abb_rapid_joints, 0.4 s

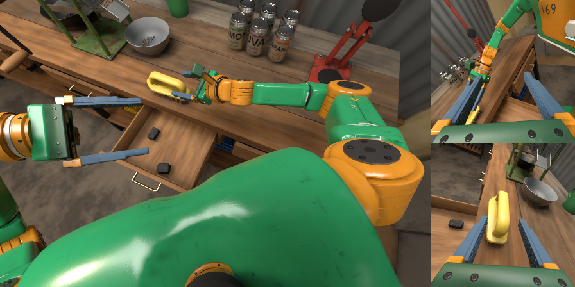R joints 50 49 -74 113 14 -34 -143, 478 -51 82, 73 51 -45, 65 -72 25, 60. L joints 23 40 2 120 -63 90 -60, 285 60 226, -8 -94 -33, -94 19 -30, 80. Torso joints 804. Camera 105 -20 496, 33 -13 -93, -37 -93 0
T_ROB_R: MoveAbsJ [49.7,49.3,-74.3,112.9,14.3,-33.6,-142.8], vmax, fine, tool0;
T_ROB_R: g_MoveTo 59.6;
T_ROB_L: MoveAbsJ [23.3,39.9,1.8,120.2,-62.6,90.1,-59.8], vmax, fine, tool0;
T_ROB_L: g_MoveTo 80.0;
Set_torso [803.5];

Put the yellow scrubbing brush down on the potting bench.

T_ROB_R: MoveAbsJ [59.6,57.1,-73.8,125.5,26.7,-41.2,-144.4], vmax, fine, tool0;
T_ROB_R: g_MoveTo 78.6;
T_ROB_L: MoveAbsJ [23.4,39.9,1.7,120.1,-62.7,90.1,-59.8], vmax, fine, tool0;
